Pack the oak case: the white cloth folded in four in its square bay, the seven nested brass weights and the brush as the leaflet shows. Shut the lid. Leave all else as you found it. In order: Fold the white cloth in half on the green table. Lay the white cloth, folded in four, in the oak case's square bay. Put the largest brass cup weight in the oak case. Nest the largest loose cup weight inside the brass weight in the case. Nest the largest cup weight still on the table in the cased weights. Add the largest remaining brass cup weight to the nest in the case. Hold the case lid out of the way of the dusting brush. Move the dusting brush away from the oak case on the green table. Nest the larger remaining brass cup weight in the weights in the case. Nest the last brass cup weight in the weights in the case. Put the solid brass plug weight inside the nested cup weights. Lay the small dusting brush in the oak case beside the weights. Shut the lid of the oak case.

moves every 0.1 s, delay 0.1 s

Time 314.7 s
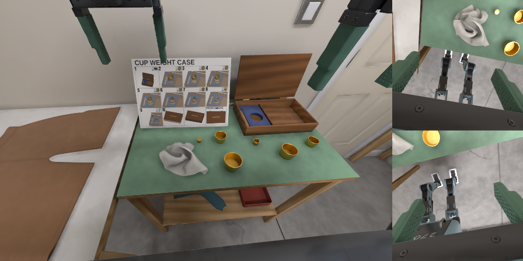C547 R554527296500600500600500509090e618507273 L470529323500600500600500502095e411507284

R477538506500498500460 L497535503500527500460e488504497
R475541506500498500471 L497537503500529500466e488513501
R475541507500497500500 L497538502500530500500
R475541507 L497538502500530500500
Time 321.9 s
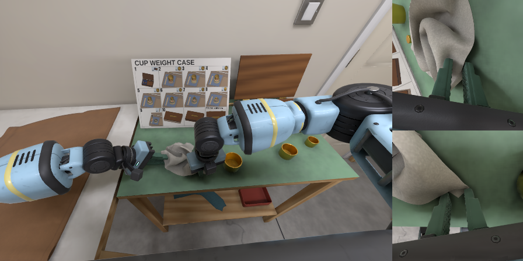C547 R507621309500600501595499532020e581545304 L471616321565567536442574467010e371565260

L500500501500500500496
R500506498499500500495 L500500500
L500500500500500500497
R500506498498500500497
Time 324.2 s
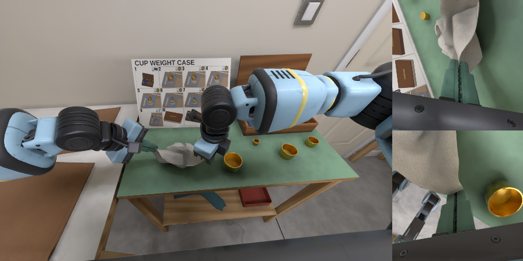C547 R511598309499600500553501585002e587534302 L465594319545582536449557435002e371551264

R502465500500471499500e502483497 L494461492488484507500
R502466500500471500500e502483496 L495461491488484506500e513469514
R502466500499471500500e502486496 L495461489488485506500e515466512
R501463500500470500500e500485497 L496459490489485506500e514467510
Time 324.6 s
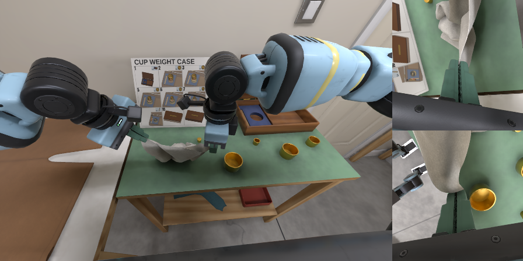C547 R512582309500600499512501599002e588526300 L463576315528591530463539416002e376539270

R500466498500470500500e499488497 L496463488489485506500e515471509
R500465498500471500500 L496462485488485506500
R500466497500471500500 L495464482488484506500
R500470495500471500500 L495469478490486505500
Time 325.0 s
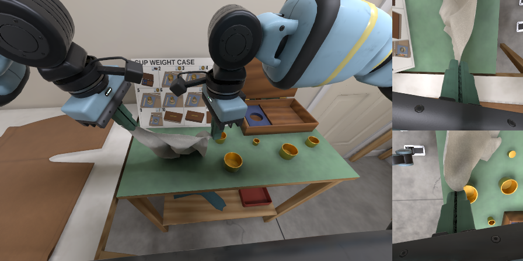C547 R512567309500600499468501595002e588520299 L460560310514597519481521404002e382526274

R499473492500471499500 L495474473492490504500
R498472484500473499500e495487497 L495479469493492504500
R497471476500475500500e496483495 L494484466494493503500e499483491
R496474467500478500500e497476491 L494489464495494502500e494479484
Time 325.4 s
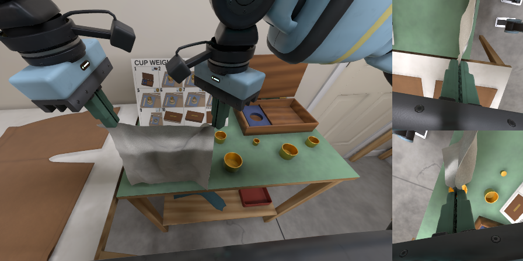C547 R512554305500600499431501573002e586516298 L458548299504600508497508400002e385517273

R495481461499481500500e496476491 L494493465496494502500e493481483
R495488463499484500500 L496496471496495502500e496488489
R496493471499487500500 L497497479497497501500
R498498485499493500500 L498499490498498501500
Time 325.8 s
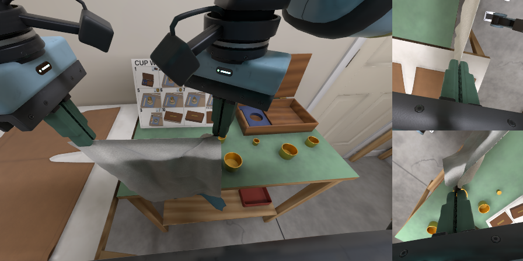C547 R510545290500600499413500549002e584507295 L456544284501600502505502400002e383510267

R500500495
L501500500499500500500
hold
L500500500
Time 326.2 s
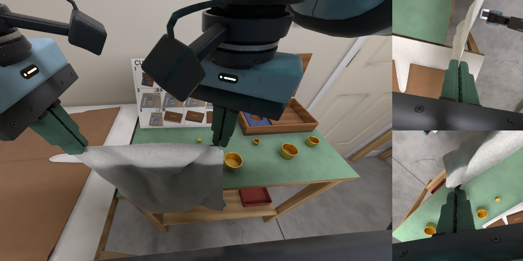C547 R509544285500600499410501544002e583507295 L455544281500600500507500400002e382509266

hold
hold
hold
hold
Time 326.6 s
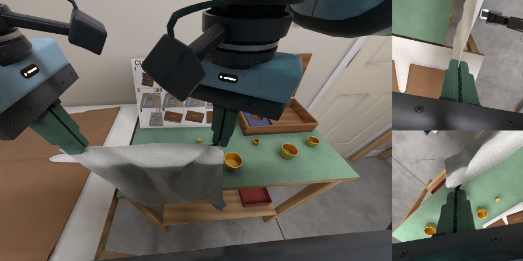C547 R509544285500600499410501544002e583507295 L455544281500600500507500400002e382509266

hold
hold
hold
hold
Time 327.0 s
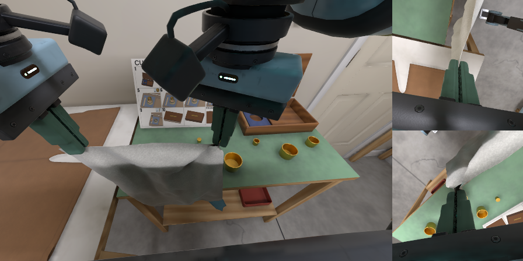C547 R509544285500600499410501544002e583507295 L455544281500600500507500400002e382509266

hold
hold
hold
hold
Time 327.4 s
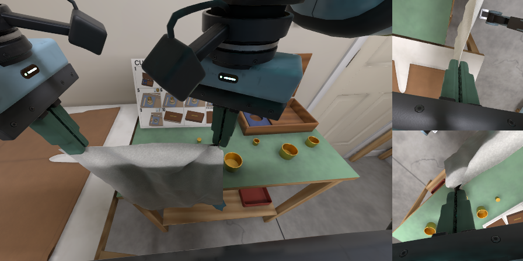C547 R509544285500600499410501544002e583507295 L455544281500600500507500400002e382509266

hold
hold
hold
hold
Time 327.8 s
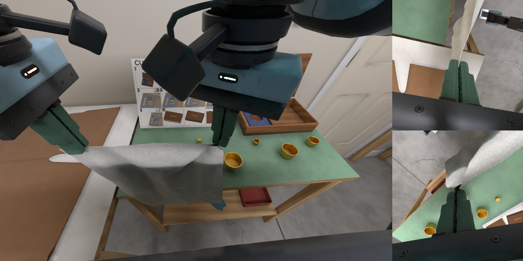C547 R509544285500600499410501544002e583507295 L455544281500600500507500400002e382509266

hold
hold
hold
hold
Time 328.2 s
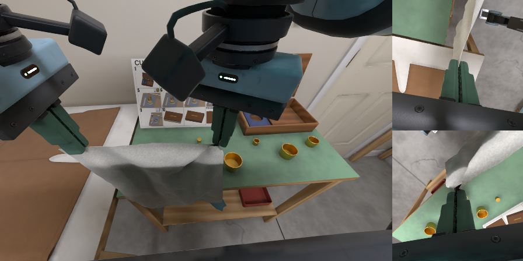C547 R509544285500600499410501544002e583507295 L455544281500600500507500400002e382509266

hold
hold
hold
hold
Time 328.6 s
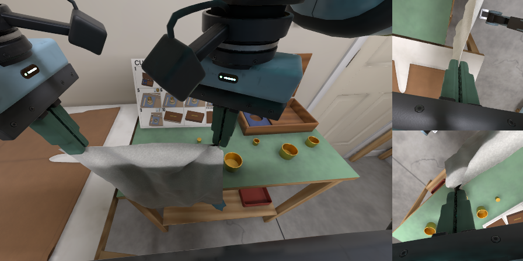C547 R509544285500600499410501544002e583507295 L455544281500600500507500400002e382509266

hold
hold
hold
hold
R500514501 L500514501
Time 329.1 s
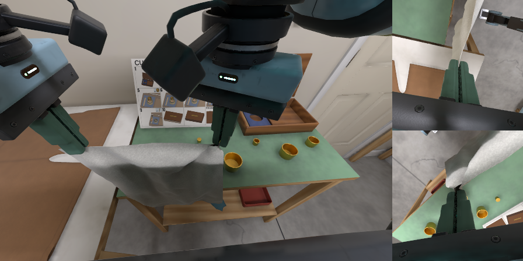C547 R509544285500600499410501544002e583507295 L455544281500600500507500400002e382509266

R500528503501499500500 L500529502
R500538504 L499539504
R500541504e504519506 L499542505e494518504
R500542505e504519506 L499543505
